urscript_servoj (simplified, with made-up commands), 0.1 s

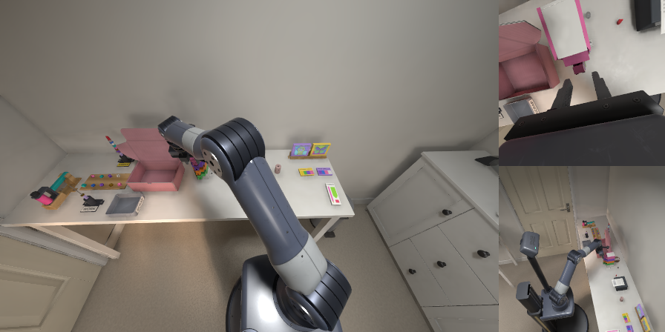R joints -45 50 55 -11 64 47, 528 410 204, 26 1 -97, 3 -100 0, 40. Torso joints 529. Base. Head 0 49. Camera 20 155 751, 66 0 -75, 0 -100 0
servoj([-0.7802, 0.8778, 0.9625, -0.1934, 1.1122, 0.8164])
rq_move(162)
set_torso([0.529])
set_base([0.000, 0.000, 0.0000])
set_head([0.0010, 0.8490])

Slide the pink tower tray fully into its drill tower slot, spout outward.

servoj([-0.8154, 0.7985, 1.0256, -0.1984, 1.1362, 0.8494])
set_base([0.000, 0.000, 0.0001])
set_head([0.0040, 0.8498])
